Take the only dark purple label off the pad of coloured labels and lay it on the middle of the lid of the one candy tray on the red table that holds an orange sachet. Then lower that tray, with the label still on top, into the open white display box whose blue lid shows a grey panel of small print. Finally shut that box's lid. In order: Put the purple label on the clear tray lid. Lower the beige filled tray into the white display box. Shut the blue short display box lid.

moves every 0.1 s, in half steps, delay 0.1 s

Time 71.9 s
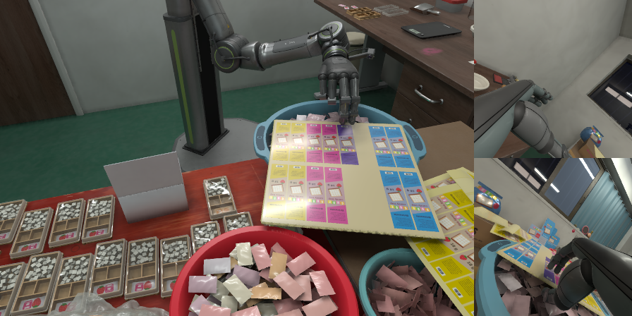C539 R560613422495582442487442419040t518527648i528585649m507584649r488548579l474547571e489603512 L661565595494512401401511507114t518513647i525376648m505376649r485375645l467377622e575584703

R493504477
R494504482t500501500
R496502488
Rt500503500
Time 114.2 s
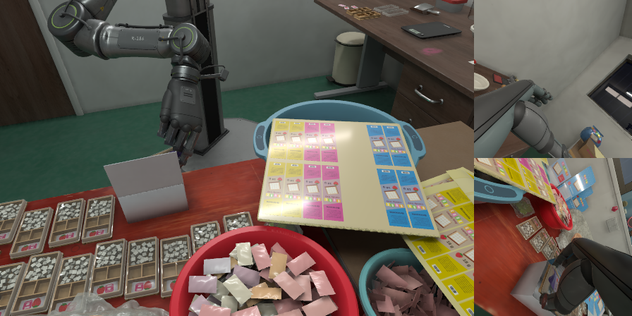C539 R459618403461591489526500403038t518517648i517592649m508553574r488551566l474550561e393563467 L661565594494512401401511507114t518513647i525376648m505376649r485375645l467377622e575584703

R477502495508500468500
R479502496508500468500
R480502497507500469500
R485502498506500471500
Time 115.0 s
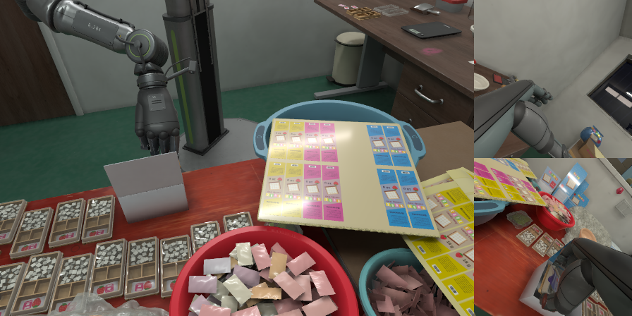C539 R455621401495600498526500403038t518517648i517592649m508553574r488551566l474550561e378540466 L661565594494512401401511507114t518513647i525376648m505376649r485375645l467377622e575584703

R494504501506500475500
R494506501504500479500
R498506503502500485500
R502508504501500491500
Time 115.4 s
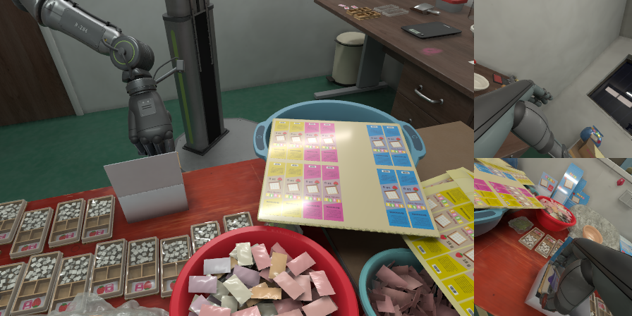C539 R455622401509600502526500403038t518517648i517592649m508553574r488551566l474550561e375535467 L661565594494512401401511507114t518513647i525376648m505376649r485375645l467377622e575584703

R505508503
R505506503
hold
hold
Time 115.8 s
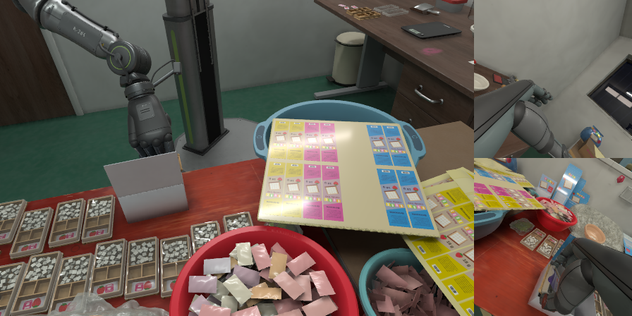C539 R456624402513599503526499403038t518517648i517592649m508553574r488551566l474550561e375537468 L661565594494512401401511507114t518513647i525376648m505376649r485375645l467377622e575584703

hold
hold
Rt500517498i502484498
Rt500508499i501492499
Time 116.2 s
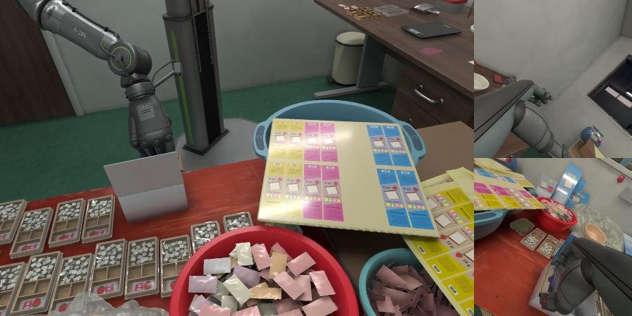C539 R456624402513599503526499403038t518517648i517592649m508553574r488551566l474550561e375537468 L661565594494512401401511507114t518513647i525376648m505376649r485375645l467377622e575584703

Rt500499500i499500500
R499498502501500498500i500501500
hold
Rt500499500i500501500
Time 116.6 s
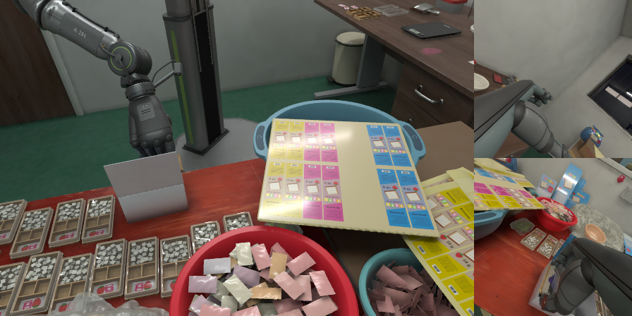C539 R456624402513599503526500403041t517515648i517594649m508553574r488551566l474550561e375537468 L661565594494512401401511507114t518513647i525376648m505376649r485375645l467377622e575584703

Ri500501500
Rt500496500i500504500
hold
Rt500498500m500499503r500499502l500499502
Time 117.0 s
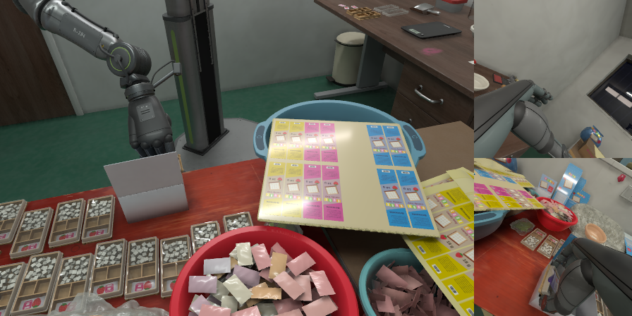C539 R456624402513599503526500403043t518513648i517596649m508553574r488551566l474550561e375537468 L661565594494512401401511507114t518513647i525376648m505376649r485375645l467377622e575584703

Rm500499507r500498505l501498504
Rt500501500r500499504l501498507
Rm500500507r500498507l501499504
Rm500500507r500500505l500500504
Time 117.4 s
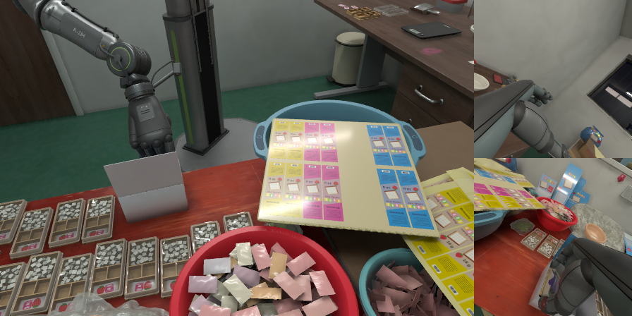C539 R456624402513599503526500403046t518511648i517598649m508552580r488549571l474548565e375537468 L661565594494512401401511507114t518513647i525376648m505376649r485375645l467377622e575584703

Rm500500506l500500502
Rm500500504r500500502l500500502
Rr500500502l501500502
hold
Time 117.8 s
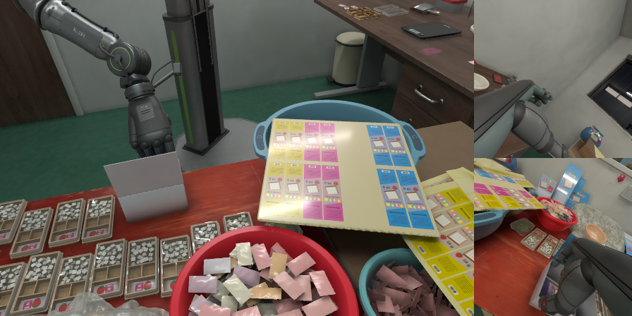C539 R456624402513599503526500403045t518512648i517598649m508552587r488549576l474548569e375537468 L661565594494512401401511507114t518513647i525376648m505376649r485375645l467377622e575584703

Rr500499502l501499501
R501496503499500502500l500499501
R500486504497500505500
R501474506491500511500
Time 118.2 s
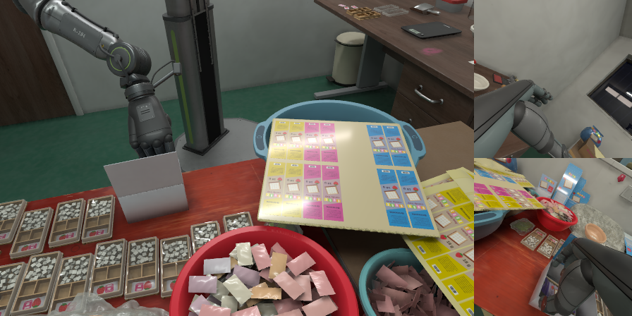C539 R456624402513599503526500403045t518512648i517598649m508552588r488548578l475547570e375537468 L661565594494512401401511507114t518513647i525376648m505376649r485375645l467377622e575584703

R501458510487500518500
R502446513482502524500
R499434513480502528500
R493426512478502528500
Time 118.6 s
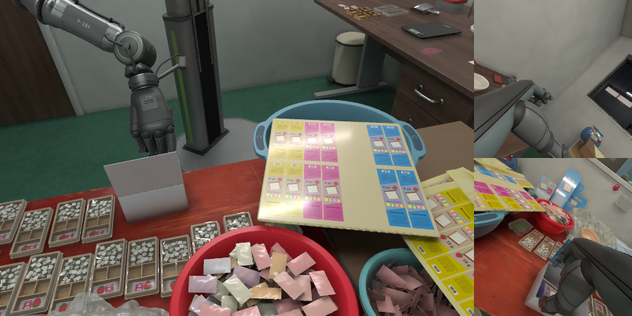C539 R456619402505600497526496403045t518512648i517598649m508552588r488548578l474547571e375533466 L661565594494512401401511507114t518513647i525376648m505376649r485375645l467377622e575584703

R477426507481500526500
R463428503486500519500
R450432497491502515500
R455438474493502512500
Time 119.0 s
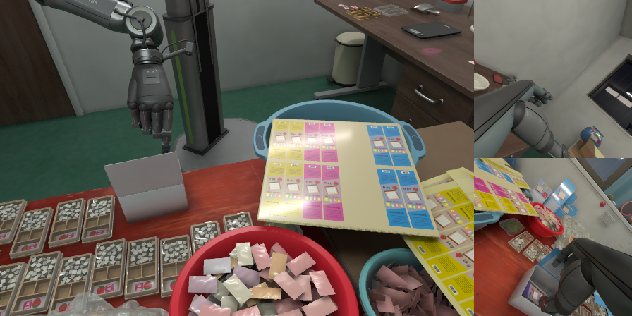C539 R452607403490598485526488404045t518512648i517598649m508552588r488548578l474547571e376521462 L661565594494512401401511507114t518513647i525376648m505376649r485375645l467377622e575584703

R465444446494502510500
R483464421
R499486410498500503500
R512508413
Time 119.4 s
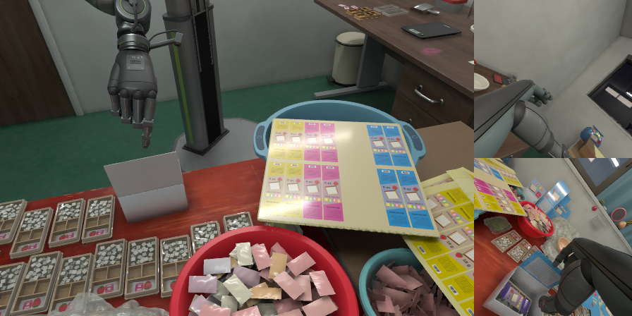C539 R446597395484597481526486404045t518512648i517598649m508552588r488548578l474547571e381500457 L661565595494512401401511507114t518513647i525376648m505376649r485375645l467377622e575584703

R517528416
R518546433500500500500
R512558470502500501500
R502556508503500502500
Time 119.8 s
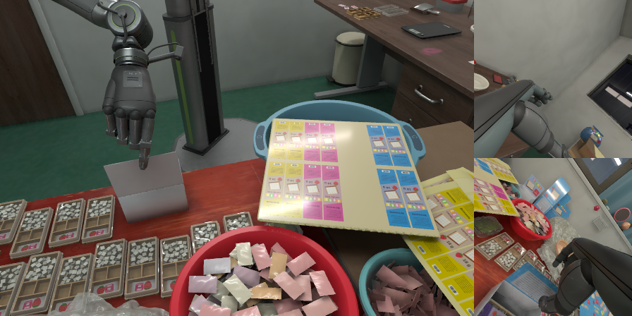C539 R448601380483597482526487404045t518512648i517598649m508552588r488548578l474547571e381520457 L660565594494512401401512507114t518513647i525376648m505376649r485375645l467377622e575584703

R494534536
R486508553496500500500
R483492562488500497500
R482490567482500496500
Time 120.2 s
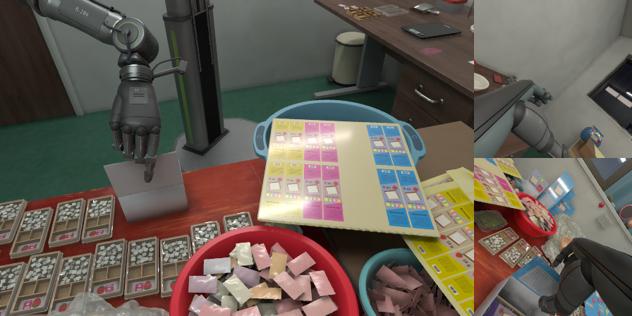C539 R448608383482597483526488404045t518512648i517598649m508552588r488548578l474547571e380529460 L661565594494512401401511507114t518513647i525376648m505376649r485375645l467377622e575584703

R482496567478498493500
R483504565476498492500
R484512563476500492500
R485518562476500492500
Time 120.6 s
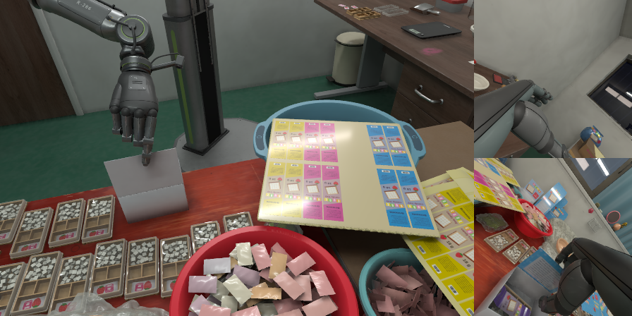C539 R445607393486595471526476407045t518512648i517599649m508552588r488548578l474547571e374525465 L661565594494512401401511507114t518513647i525376648m505376649r485375645l467377622e575584703

R484528563475500494500
R483534562477500495500
R483542562483500497500
R484546556490500496500
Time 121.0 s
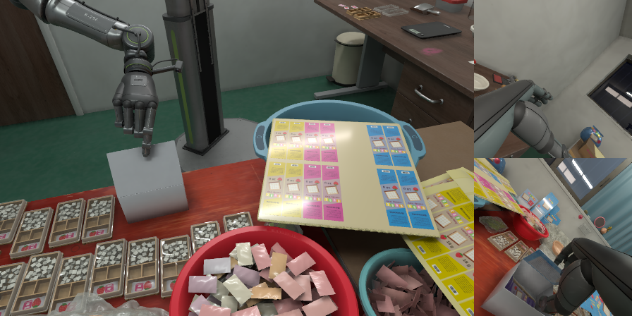C539 R442611403489590458525462411045t518512648i517599649m508552588r488548578l474547571e367537477 L661565594494512401401511507114t518513647i525376648m505376649r485375645l467377622e575584703

R488546546
R491542537
R493540526
R495536520
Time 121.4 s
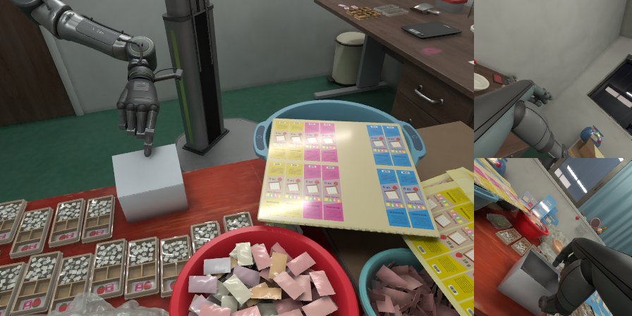C539 R440619411491588454524458413045t518512648i517599649m508552588r488548578l474547571e364550489 L661565595494512401401511507114t518513647i525376648m505376649r485375645l467377622e575584703

R496530514
R495524511
R497522508
R499520506
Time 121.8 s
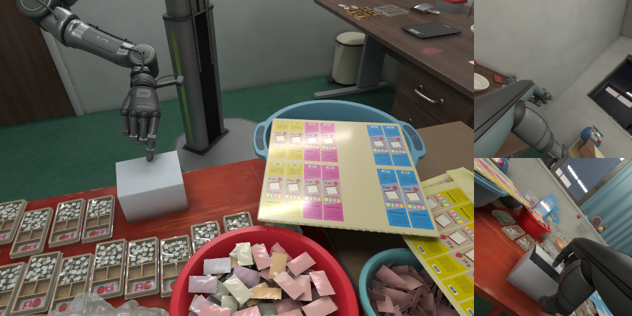C539 R440625414491589454524458413045t518512648i517599649m508552588r488548578l474547571e364557495 L661565594494512401401511507114t518513647i525376648m505376649r485375645l467377622e575584702

R499520506
R497518505
hold
hold
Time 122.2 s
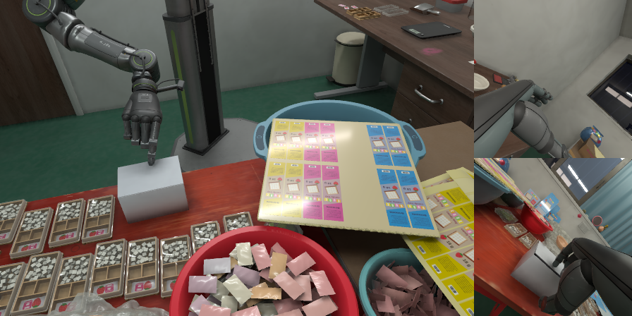C539 R439628414491589455524458413045t518512648i517599649m508552588r488548578l474547571e365561498 L661565594494512401401511507114t518513647i525376648m505376649r485375645l467377622e575584702

hold
R499482502i500501500
R500464504t500496500i500504500
R497446512t500493500i500508500
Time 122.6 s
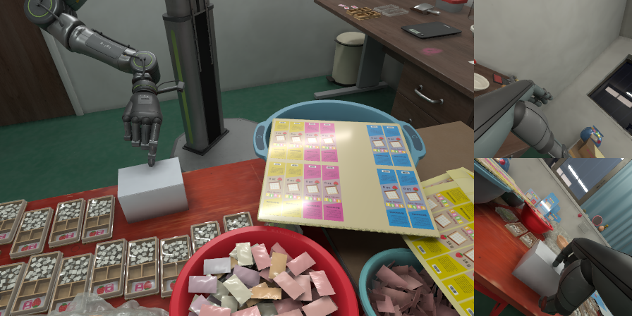C539 R439629415491589455524458413045t518512648i517599649m508552588r488548578l474547571e365561498 L661565594494512401401511507114t518513647i525376648m505376649r485375645l467377622e575584703

R493436522t500490500i500510500
R489426540t501490500i501510500
R485422554t500493500
R485424559
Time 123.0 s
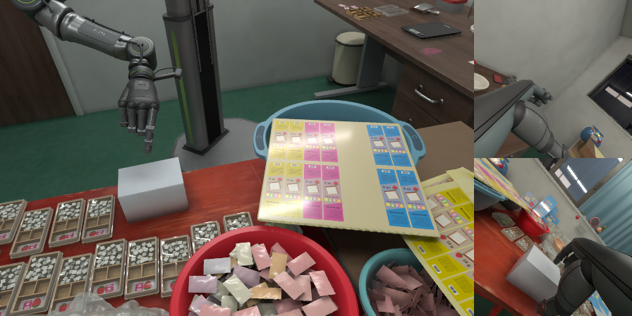C539 R438619418491589455524458413060t518502648i517609649m508552588r488548578l474547571e361550493 L661565594494512401401511507114t518513647i525376648m505376649r485375645l467377622e575584702

R486432557i500501500
R489446545
R491460534
R495476520
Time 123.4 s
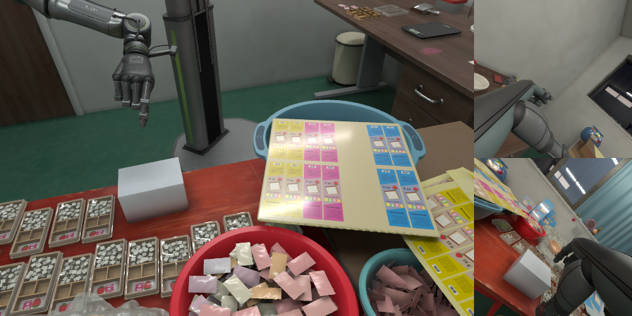C539 R436607427491589454524458413066t517499648i518613649m508552588r488548578l474547571e357535490 L661565595494512401401511507114t518513647i525376648m505376649r485375645l467377622e575584702

R496488510
hold
hold
hold
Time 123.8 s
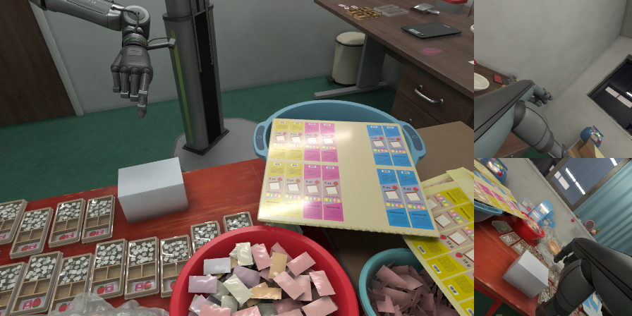C539 R435604429491589455524458413066t517499648i518613649m508552588r488548578l474547571e356531488 L661565594494512401401511507114t518513647i525376648m505376649r485375645l467377622e575584702

hold
hold
hold
hold
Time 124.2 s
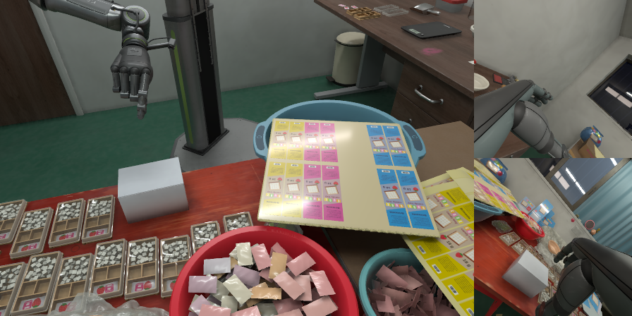C539 R435604429491589455524458413066t517499648i518613649m508552588r488548578l474547571e356530488 L661565594494512401401511507114t518513647i525376648m505376649r485375645l467377622e575584702

hold
hold
hold
hold
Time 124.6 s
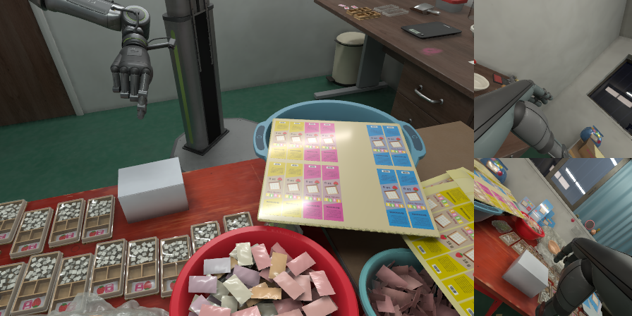C539 R435604429491589455524458413066t517499648i518613649m508552588r488548578l474547571e356530488 L661565594494512401401511507114t518513647i525376648m505376649r485375645l467377622e575584702

done
